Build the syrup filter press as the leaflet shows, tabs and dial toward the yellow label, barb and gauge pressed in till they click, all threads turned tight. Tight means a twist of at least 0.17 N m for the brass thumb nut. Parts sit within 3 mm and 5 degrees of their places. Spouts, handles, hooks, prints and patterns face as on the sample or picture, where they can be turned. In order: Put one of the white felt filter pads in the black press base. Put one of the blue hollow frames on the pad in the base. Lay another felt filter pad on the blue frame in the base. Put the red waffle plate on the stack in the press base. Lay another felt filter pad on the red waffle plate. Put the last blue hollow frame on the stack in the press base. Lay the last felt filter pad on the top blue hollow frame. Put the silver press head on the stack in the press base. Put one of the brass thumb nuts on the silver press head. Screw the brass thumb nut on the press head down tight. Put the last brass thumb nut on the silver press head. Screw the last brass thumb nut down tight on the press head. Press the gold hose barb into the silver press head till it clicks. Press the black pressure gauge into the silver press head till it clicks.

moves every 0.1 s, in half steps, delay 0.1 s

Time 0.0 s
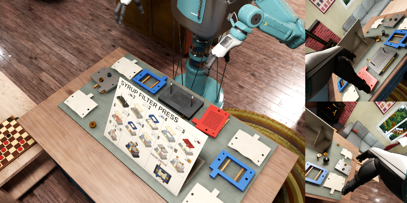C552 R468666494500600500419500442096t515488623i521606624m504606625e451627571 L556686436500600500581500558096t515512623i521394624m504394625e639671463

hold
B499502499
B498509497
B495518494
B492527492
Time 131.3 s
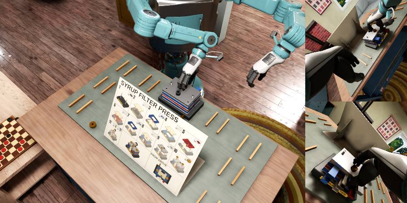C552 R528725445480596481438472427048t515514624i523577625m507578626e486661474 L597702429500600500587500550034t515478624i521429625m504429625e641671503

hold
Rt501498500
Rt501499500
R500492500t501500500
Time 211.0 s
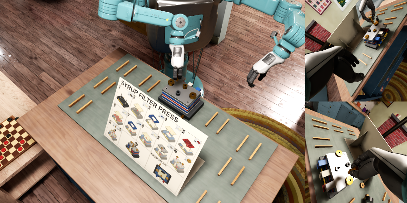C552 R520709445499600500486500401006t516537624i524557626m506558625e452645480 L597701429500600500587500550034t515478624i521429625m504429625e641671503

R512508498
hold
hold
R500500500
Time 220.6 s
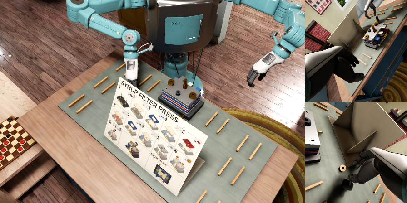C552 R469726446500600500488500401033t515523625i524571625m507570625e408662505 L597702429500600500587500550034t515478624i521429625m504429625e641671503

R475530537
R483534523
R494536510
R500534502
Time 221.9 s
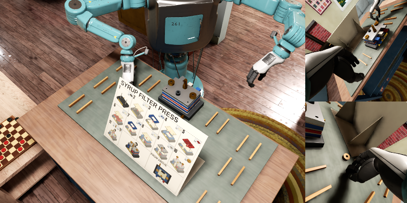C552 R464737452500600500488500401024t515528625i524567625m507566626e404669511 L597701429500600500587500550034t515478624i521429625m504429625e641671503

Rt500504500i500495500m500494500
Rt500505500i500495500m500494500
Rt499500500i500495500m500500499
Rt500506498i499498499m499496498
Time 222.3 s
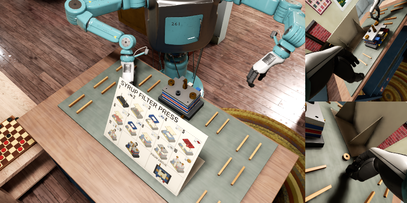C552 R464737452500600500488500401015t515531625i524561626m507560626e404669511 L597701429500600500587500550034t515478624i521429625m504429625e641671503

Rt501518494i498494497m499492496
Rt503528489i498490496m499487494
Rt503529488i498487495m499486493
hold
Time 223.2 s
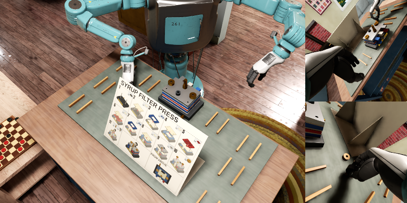C552 R464737452500600500488500401012t516533624i524561625m506560625e404669511 L597701429500600500587500550034t515478624i521429625m504429625e641671503

R504470498500494500500
R508476498500488500500
R516480499500476500500
R526480497500462500500
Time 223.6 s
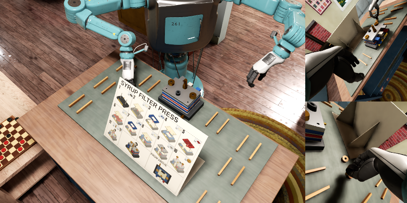C552 R465732452500600500492500400012t516533624i524561625m506560625e403667512 L597701429500600500587500550034t515478624i521429625m504429625e641671503

R534478495500448500500
R540474492500438500500
R544470490500434500500
R544468490500432500500
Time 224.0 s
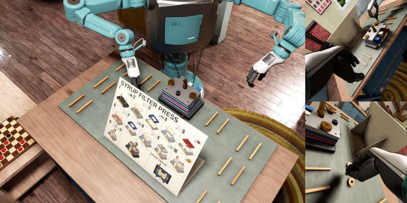C552 R471727451500600500527500404012t516533624i524561625m506560625e403667513 L597701429500600500587500550034t515478624i521429625m504429625e641671503

R544466488500432500500
R545464486500432500500
R547464486500432500500
R547464486500432500500
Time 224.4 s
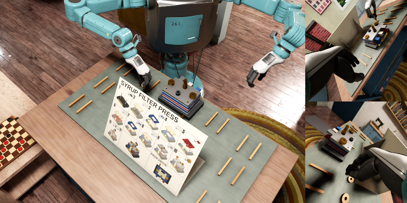C552 R481720449500600500568500427012t516533624i524561625m506560625e406663509 L597701429500600500587500550034t515478624i521429625m504429625e641671503

R547464484500432500500e540480449
R547464484500432500500
R549464484500432500500
R551466484500432500500
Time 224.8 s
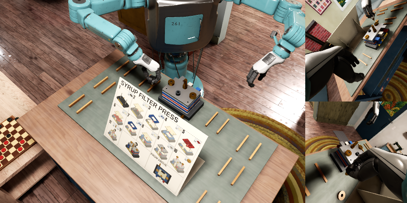C552 R490713445499600500594500467012t516533624i524561625m506560625e414660499 L597701429500600500587500550034t515478624i521429625m504429625e641671503

R553470482500432500500
R553474484500432500500
R555478484500432500500e590498441
R555484486500432500500t502527489i497486495e598500446
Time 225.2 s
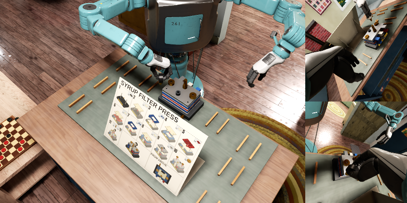C552 R501706442500600500599500516012t516533624i524561625m506560625e429660485 L597702429500600500587500550034t515478624i521429625m504429625e641671503

R552490488500436500500e600504454
R548494490500442500500e597502466
R540496492498452500500
R534498495498462500500
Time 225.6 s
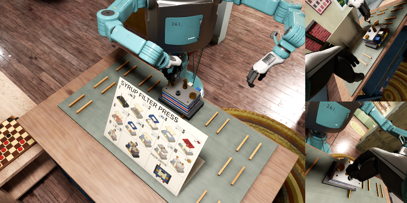C552 R512704439500600501581500558012t515533624i523560625m506559625e449661476 L597701429500600500587500550034t515478624i521429625m504429625e641671503

R522500497500476500500
R514500497500486500500
R506498498500492500500
hold
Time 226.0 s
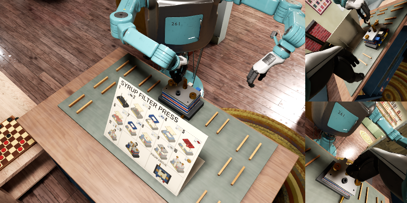C552 R517704439500600500568500573012t515533624i523560625m506559625e461661473 L597702429500600500587500550034t515478624i521429625m504429625e641671503

hold
hold
B503502500
B512506500
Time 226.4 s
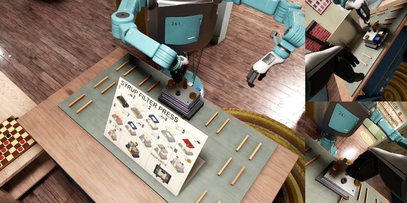C552 R518703439500600500567500574012t515533624i523560625m506559625e462661473 L597701429500600500587500550034t515478624i521429625m504429625e641671503

Rt501527489i499486495m500486494 B521511500
B521511501
B511506501
hold
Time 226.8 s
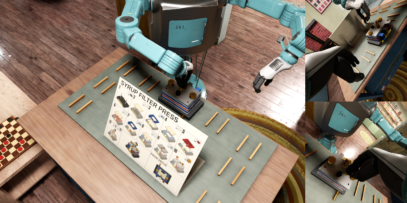C552 R523704431500600501567500574012t514533624i524560625m508560626e466661466 L602702421500600501587500550034t515478624i521429625m504429625e646671497

R496496506498500500500
hold
hold
hold
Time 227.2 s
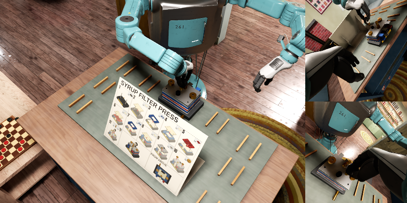C552 R522704431500600500567500574012t514533624i524559625m508560626e466661466 L602702422500600500587500550034t515478624i521429625m504429625e646671496

hold
hold
Rt503527489i497488495m497484492
hold
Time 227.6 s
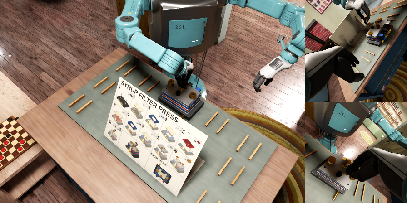C552 R522704432500600500567500574012t514533624i524560625m508560626e466661466 L602702422500600500587500550034t515478624i521429625m504429625e646671496

hold
R498508500
R498518498
R496518498
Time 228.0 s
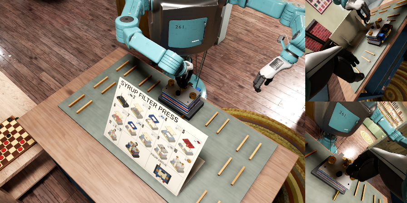C552 R522705432500600500567500574012t514533624i523560625m506560626e466662466 L602701422500600500587500550034t515478624i521429625m504429625e646671496

R498512498
hold
R500504500
hold
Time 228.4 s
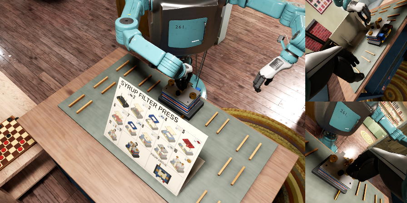C552 R522707431500600500567500574012t514533624i523560625m506560626e466663466 L602701422500600500587500550034t515478624i521429625m504429625e646671496

hold
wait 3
R494500504502498496500t504527489i498487495
R488502510504498494500
R484506511504498494500
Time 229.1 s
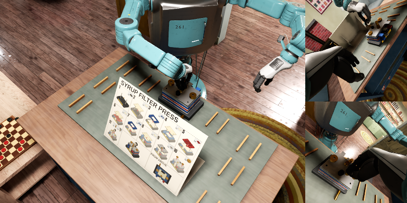C552 R522707431501600500566499575012t514533624i523560625m506560626e465664466 L602702422500600500587500550034t515478624i521429625m504429625e646671496

R484508509504498494500
R490508506
R496508502
hold
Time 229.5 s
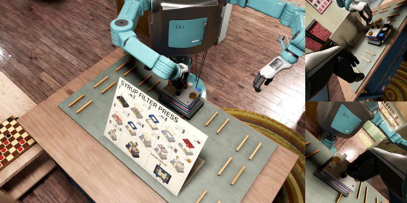C552 R519709433505600503565495576012t515533624i523560625m506560626e461666466 L602701422500600500587500550034t515478624i521429625m504429625e646671496

hold
hold
R500502502
R500504502
R498506500
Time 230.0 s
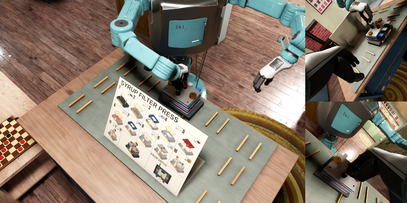C552 R519710434505600503565495576012t515533624i523560625m505560626e461666466 L602701422500600500587500550034t515478624i521429625m504429625e646671496

R500506498
R500506500
R500504500
R500502500
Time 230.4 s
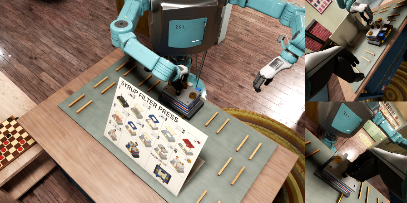C552 R519711434505600503565495576012t515533624i523560625m505560626e461667466 L602702422500600500587500550034t515478624i521429625m504429625e646671496

hold
hold
R500504500
R500510500500498500500
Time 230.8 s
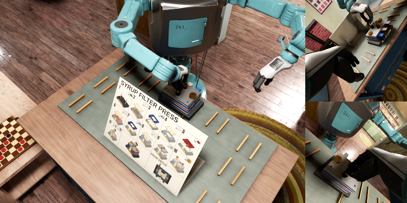C552 R519711434505600503565495575012t515533624i523560625m505560626e461667466 L602701422500600500587500550034t515478624i521429625m504429625e646671496

R500512500
R500512500
R500512500
R500516500500498500500
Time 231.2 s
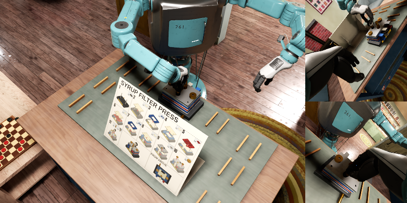C552 R519713434505600503565495576012t515533624i523560625m505560625e461668466 L602701422500600500587500550034t515478624i521429625m504429625e646671496

hold
hold
R498520500
R498524500
hold
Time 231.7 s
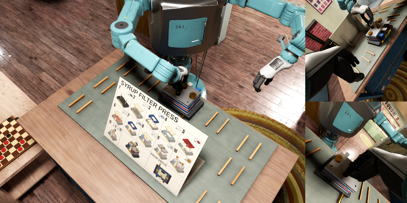C552 R519713434505600503564495577012t515533624i523560625m505559625e461668466 L602701422500600500587500550034t515478624i521429625m504429625e646671496

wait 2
R498512500t503526490i498488496m500487494
R498502500e502496498
R500498500t503525490i498489496e502490500
R500496500t503524491
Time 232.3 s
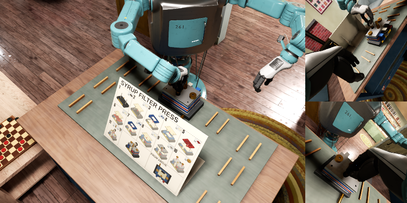C552 R519713434505600503564495577012t515533624i523560625m506560625e461668466 L602702422500600500587500550034t515478624i521429625m504429625e646671496

R500494500m499487494
Rt503523491
hold
hold
R500500500
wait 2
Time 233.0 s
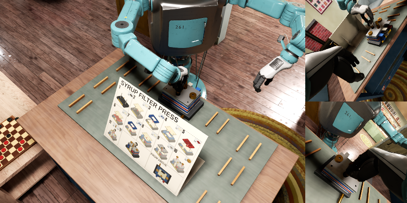C552 R519713434505600503564495577012t515533624i523560625m506560626e461667466 L602701422500600500587500550034t515478624i521429625m504429625e646671496

hold
Rt501514496i500493498m500492497
Rt500502500i500499500m500499500
Rt500499500i500501500m500501500
Rt500499500i499502500m500501500
Rt500499499m500502499
Rt500498500i500502500m500502500
Rt500493500i500506500m500508500
Rt500494500i501506500m500506500
